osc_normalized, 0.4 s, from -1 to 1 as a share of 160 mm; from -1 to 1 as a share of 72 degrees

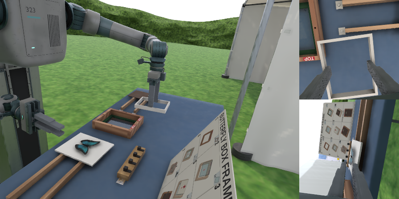R 313 -159 54, 99 -6 -13, -13 1 -99, 16. L 551 203 82, 2 -1 -100, -5 100 -1, 88. Base. Camera 769 -612 434, -26 89 -37, 94 32 10

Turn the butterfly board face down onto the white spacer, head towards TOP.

[0.001, -0.002, -0.001, 0.000, 0.000, 0.000, 0.75, -0.320, -0.566, -0.018, -0.007, -0.008, -0.026, -0.43, 0.000, 0.000, 0.000]
